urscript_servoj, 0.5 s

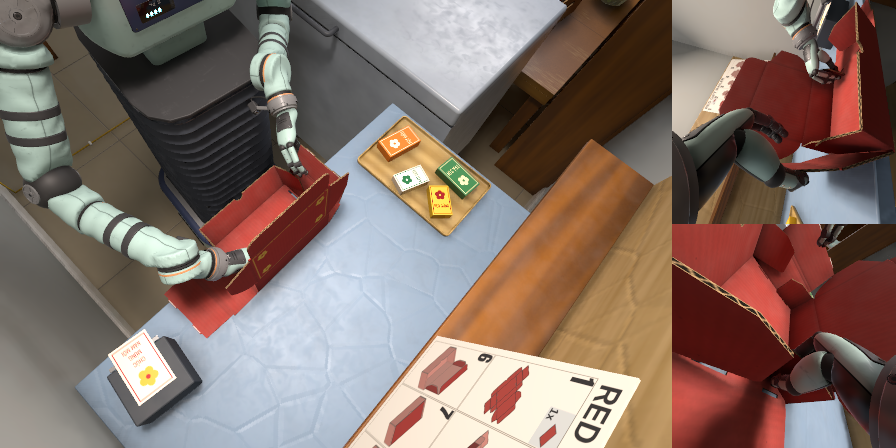R joints 23 29 -19 88 83 -71 -45, 491 -166 16, 26 5 -96, 23 97 11, 0, tips 11 33 104, 18 43 106, 4 42 105. L joints -5 10 -38 128 -11 -56 12, 386 53 114, 63 10 -77, -65 61 -45, 53, tips 12 -6 104, 17 -71 105, 3 -72 105. Torso joints 266. Base. Camera 727 -235 903, -22 30 -93, 65 75 9
servoj([0.4050, 0.5091, -0.3322, 1.5441, 1.4492, -1.2393, -0.7860]) # right
rq_move(255) # right
set_thumb([0.011, 0.033, 0.104]) # right
set_index([0.018, 0.043, 0.106]) # right
set_middle([0.004, 0.042, 0.105]) # right
servoj([-0.0864, 0.1683, -0.6703, 2.2293, -0.1839, -0.9772, 0.2077]) # left
rq_move(87) # left
set_thumb([0.012, -0.006, 0.104]) # left
set_index([0.017, -0.071, 0.105]) # left
set_middle([0.003, -0.072, 0.105]) # left
set_torso([0.266])
set_base([0.000, 0.000, 0.0000])

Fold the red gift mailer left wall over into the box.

servoj([0.4052, 0.4973, -0.3366, 1.5077, 1.4436, -1.2283, -0.8218]) # right
set_thumb([0.017, 0.065, 0.087]) # right
set_index([0.015, 0.021, 0.094]) # right
set_middle([0.004, 0.032, 0.099]) # right
servoj([-0.0091, 0.1532, -0.7219, 2.2164, -0.1918, -1.0736, 0.2872]) # left
rq_move(102) # left
set_thumb([0.012, -0.010, 0.105]) # left
set_index([0.017, -0.072, 0.105]) # left
set_base([0.000, 0.000, -0.0002])
